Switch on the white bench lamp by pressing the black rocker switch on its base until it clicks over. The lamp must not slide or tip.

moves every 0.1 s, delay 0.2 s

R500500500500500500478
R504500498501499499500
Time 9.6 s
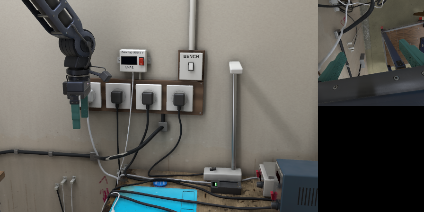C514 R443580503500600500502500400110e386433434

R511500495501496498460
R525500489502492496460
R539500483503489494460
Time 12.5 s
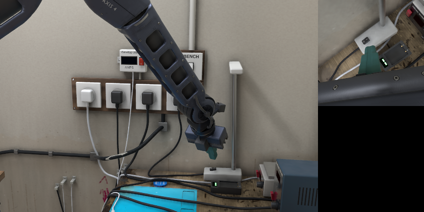C514 R544607506531582548585500447000e459478409

R503504508
R506508514
R508511519
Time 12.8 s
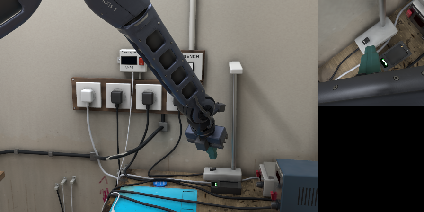C514 R545608507531582548585500447000e460479410

R509516521
R510519520
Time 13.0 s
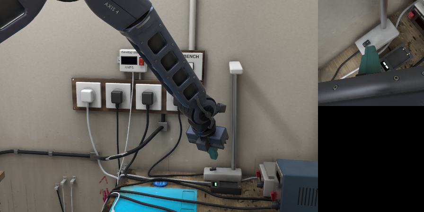C514 R546609510531582548585500447000e461481412

R508520516
R506519511
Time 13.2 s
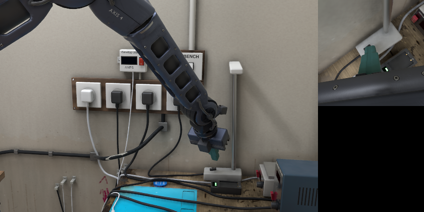C514 R548612513531582548585500447000e462484416

R503516506
R501512502
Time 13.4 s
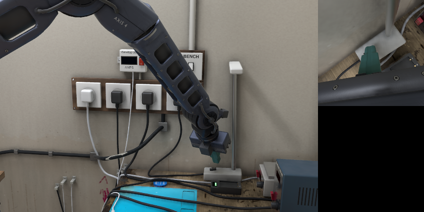C514 R549616516531582548585500447000e464488418

R501509500
R501506499
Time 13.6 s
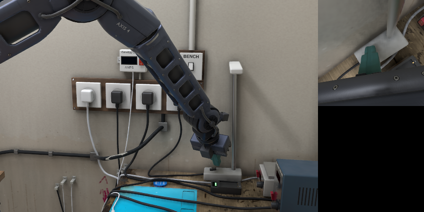C514 R549618516531582548585500447000e465489419

R501505499
R500505500
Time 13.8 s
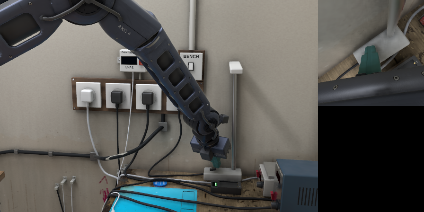C514 R550619516531582548585500447000e465490419

hold
hold
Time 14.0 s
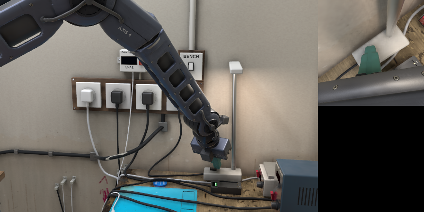C514 R550620516531582549585500447000e466491419

R500504500
R500505500
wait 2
R499501500
R499496499
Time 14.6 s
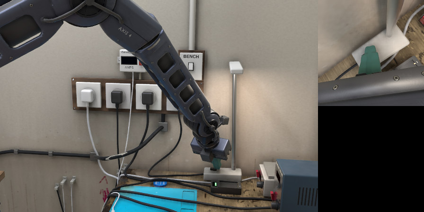C514 R550620516531582549585500447000e466491418

R497488497
R495478493500500500533
R493469488
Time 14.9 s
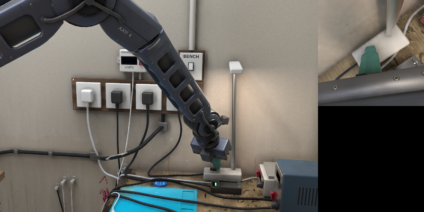C514 R549618516531582548585500447000e465490418

R491465484500500500540
R489464481500500500540
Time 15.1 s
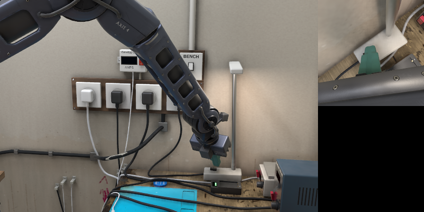C514 R548613513531582549585500447015e463486416

R487465480500500501540
R488470481500500501540
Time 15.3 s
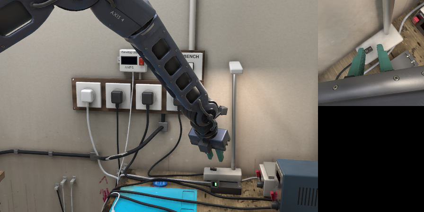C514 R547608511531582549585500447044e461481413

R490476484500500500540
R493484489500499500526
